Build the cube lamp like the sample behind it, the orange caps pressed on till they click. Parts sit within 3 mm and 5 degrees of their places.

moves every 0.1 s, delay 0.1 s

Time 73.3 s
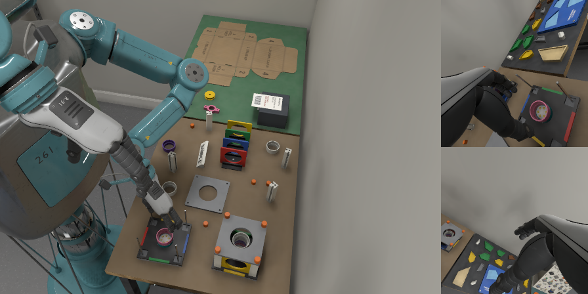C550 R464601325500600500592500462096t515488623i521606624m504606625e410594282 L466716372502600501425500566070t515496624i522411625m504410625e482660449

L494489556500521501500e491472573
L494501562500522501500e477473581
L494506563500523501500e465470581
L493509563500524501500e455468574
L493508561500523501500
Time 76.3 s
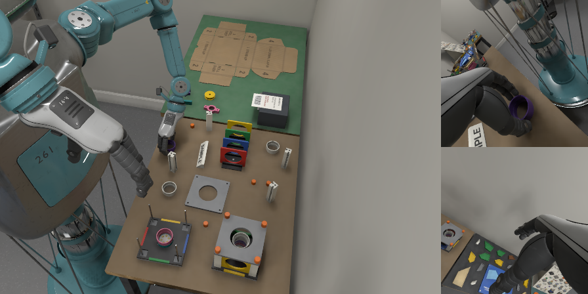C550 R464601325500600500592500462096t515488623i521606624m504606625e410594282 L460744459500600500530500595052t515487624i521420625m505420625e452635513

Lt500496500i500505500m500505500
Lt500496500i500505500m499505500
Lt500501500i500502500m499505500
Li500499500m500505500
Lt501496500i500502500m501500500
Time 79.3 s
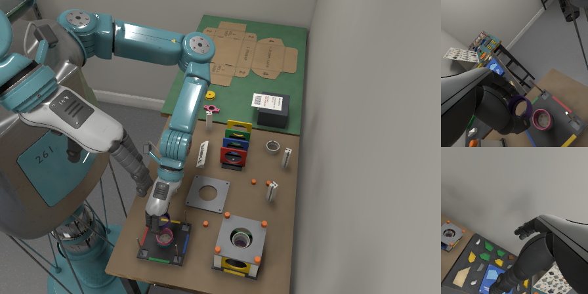C550 R464601325500600500592500462096t515488623i521606624m504606625e410594282 L466712367500600500530500595041t515483624i521426626m504426625e487645457

L500510501496500502500
L500521502493500503500
L501529502492500504500
L501533502493500504500
L500531501495500502500
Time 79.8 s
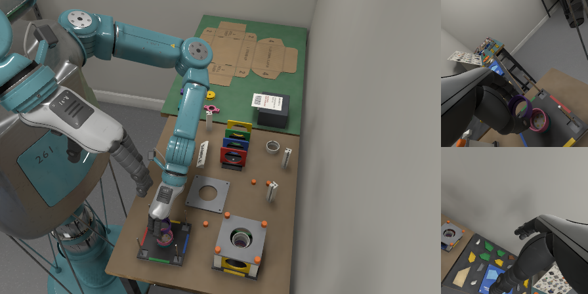C550 R464601325500600500592500462096t515488623i521606624m504606625e410594282 L466722367495599491530510595041t515483624i521426626m504426625e485651460

L500526500
L500517500
L500510501
L500504502
L501501503501500500500
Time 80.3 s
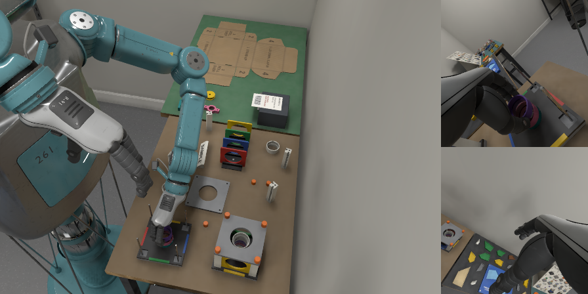C550 R464601325500600500592500462096t515488623i521606624m504606625e410594282 L466732367493599488530514594041t515483624i521426626m504426625e482658460

L501502502503500500500t499489499i500508499
L500504499505500499500e504496491
L499504496507500498500
L499503495509500497500t501491499i500506499
Lt502492499i500505499m500503500
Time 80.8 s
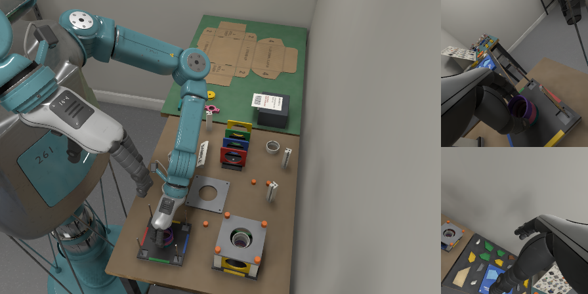C550 R464601325500600500592500462096t515488623i521606624m504606625e410594282 L466734367496600496530505595041t513483624i521427626m504426625e483657457

L500501499
hold
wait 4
L499501500
hold
hold
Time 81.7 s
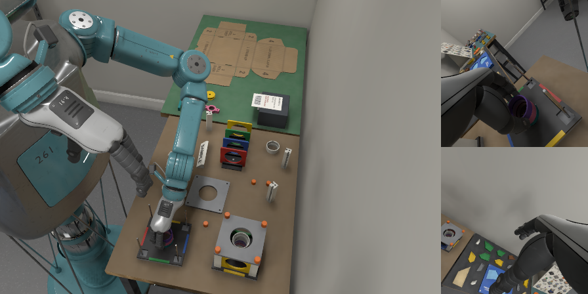C550 R464601325500600500592500462096t515488623i521606624m504606625e410594282 L466734367497600499530501595042t514483624i521427626m504426626e484656454

Lt501490499i500506499
Lt501489499i499507499m500504499
hold
Lt501493499i500505499m500502499
L500501500t500498500i500501500m500501500
L500502500t500501500i500499500m500499500
Lt500501500i500498500m500498500
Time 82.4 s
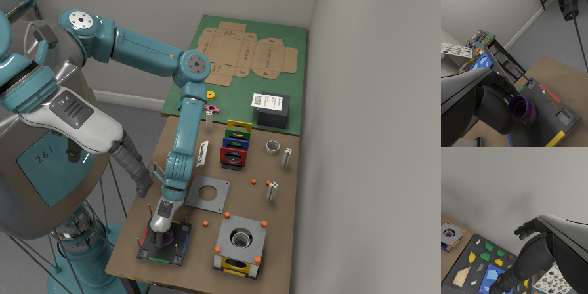C550 R464601325500600500592500462096t515488623i521606624m504606625e410594282 L466734367497600500530501595042t514483625i521426626m504426625e484656454

Lt500502500i500498500m500497500
L500500500t500503500i500497500m500497500
Lt500506500i500493500m500493500
Lt501504500
Lt501502500
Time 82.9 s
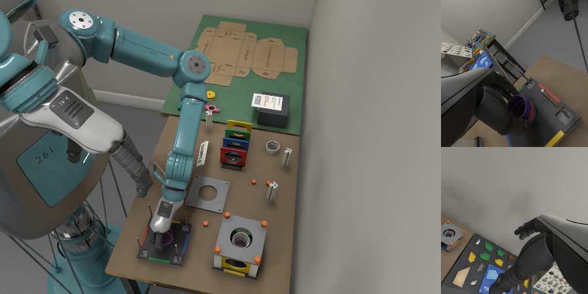C550 R464601325500600500592500462096t515488623i521606624m504606625e410594282 L466735367497600499530501595051t514487625i521422626m504421626e484657454

L501499500t501500500
hold
hold
L500491500t500501500i500499500m501499500
L500481503t500507500i500493500m501493500
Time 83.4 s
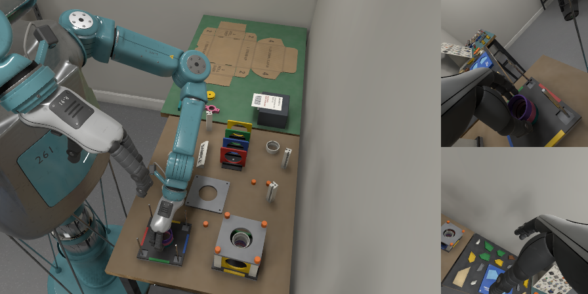C550 R464601325500600500592500462096t515488623i521606624m504606625e410594282 L466735367497600499530501595057t515489625i521418626m504417626e484657454

L499471515
L498465530m500495500
L497467545501500499500
L496474553
L496483558e481477556
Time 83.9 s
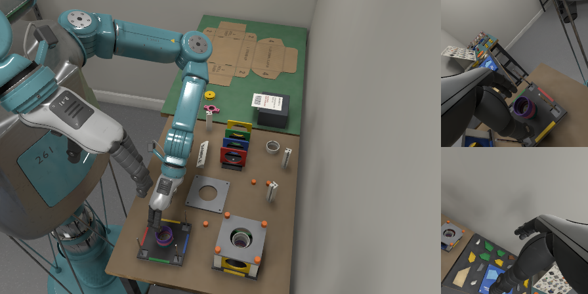C550 R464601325500600500592500462096t515488623i521606624m504606625e410594282 L466720379498600500530501595070t515496625i521411626m504411626e484648468

L496492559500500500500e474480554
L496510554500500499500e472490545
L496527547
L498540532
L500545518501500500500
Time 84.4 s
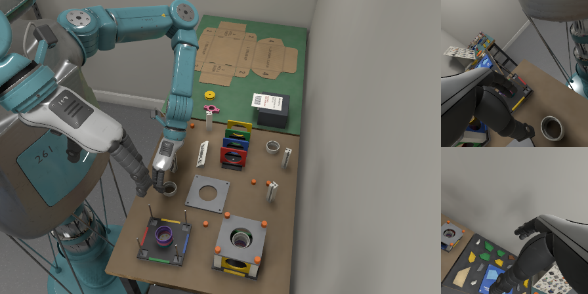C550 R464601325500600500592500462096t515488623i521606624m504606625e410594282 L465720408500600499530501595071t515496625i521411626m504410626e473641494

L499537507
L499524502
L500511501
hold
hold
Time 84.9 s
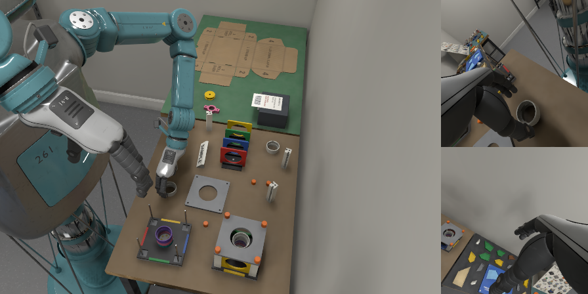C550 R464601325500600500592500462096t515488623i521606624m504606625e410594282 L465736412500600500530500595071t515496625i521411626m504410626e472647493

L500500500
L500501500t500498500i500502500m500503500
L500507500t500496500i500504500m500505500
L500513499m500505500
L500515499t500496500i500504500m500505500
L500514500t500496500i500504500m500505500
